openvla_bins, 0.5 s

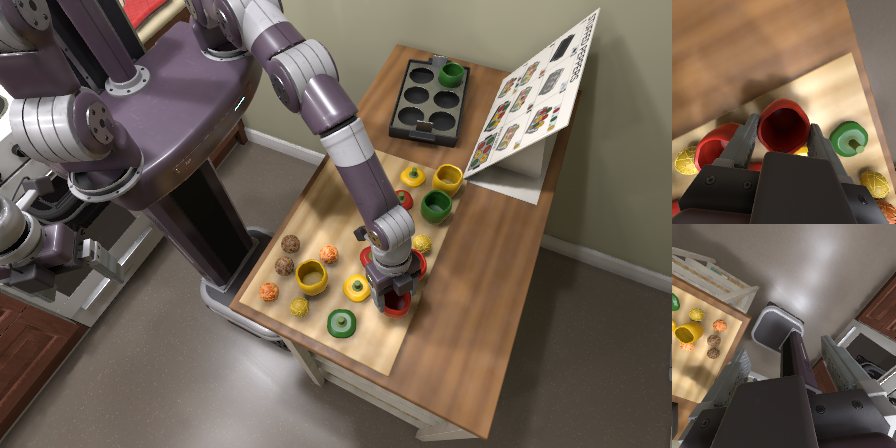R -387 89 587, 6 51 86, -96 25 -8, 94. L 122 150 800, 15 65 75, -89 42 -19, 64. Base. Camera 846, -6 -50 -86

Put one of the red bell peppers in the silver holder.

128 128 128 128 128 128 255 130 86 84 127 124 121 165 128 128 128
